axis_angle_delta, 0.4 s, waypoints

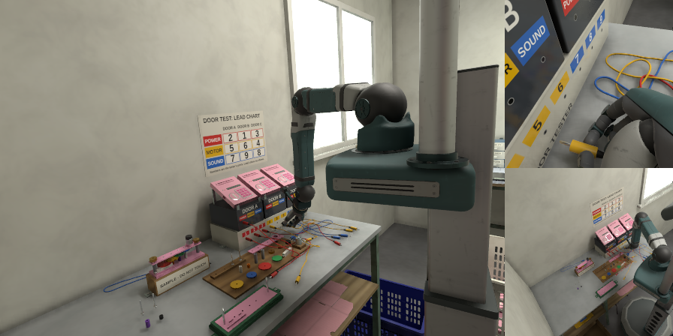R 517 -275 32, 65 27 -71, -10 -89 -44, 0, tips 17 35 106, 19 56 108, 7 45 63. Camera -76 733 527, 58 -79 -18, -81 -57 -10

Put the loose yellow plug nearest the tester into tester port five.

position: 1.1 -0.2 0.0; rotation: 0.72 0.54 -0.43 10.0; gripper: 0.0; thumb: 0.3 1.0 -0.5; index: 0.1 -1.0 -0.6; middle: 0.0 0.0 0.1
